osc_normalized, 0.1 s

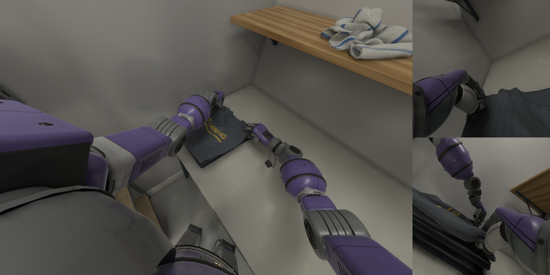R 542 8 870, 38 60 -70, 38 59 71, 4, tips 16 40 123, 18 59 126, 4 57 126, -13 50 122. L 677 198 875, 29 0 -96, -96 1 -29, 0, tips 18 -46 121, 23 -59 126, 4 -57 125, -12 -53 122. Base. Head 23 54. Camera 72 28 1423, 54 23 -81, 39 -92 0

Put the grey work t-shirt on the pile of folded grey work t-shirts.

[0.008, 0.006, 0.000, 0.000, 0.000, 0.000, 1.00, -0.015, -0.093, 0.044, -0.001, 0.063, 0.026, 0.000, 0.038, 0.013, 0.000, 0.025, 0.000, 0.000, 0.000, 0.000, 0.000, 0.000, 0.000, 1.00, -0.001, 0.013, 0.006, 0.004, -0.007, 0.006, 0.000, -0.006, 0.000, 0.000, 0.000, 0.000, 0.000, 0.000, 0.000, 0.000, 0.000]
